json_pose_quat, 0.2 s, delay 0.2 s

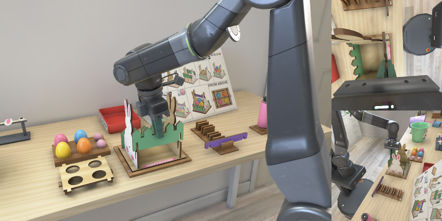R 479 134 891, 0 -18 -98, -100 0 0, 5. Base. Camera -161 417 1269, 83 -39 -40, -43 -90 1
{"arm": {"position": [0.479, 0.134, 0.891], "rotation": [0.063, 0.704, -0.705, 0.063], "gripper": 0.005}, "base": [0.000, 0.000, 0.000]}

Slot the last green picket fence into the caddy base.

{"arm": {"position": [0.480, 0.136, 0.860], "rotation": [0.064, 0.701, -0.707, 0.063], "gripper": 0.000}}
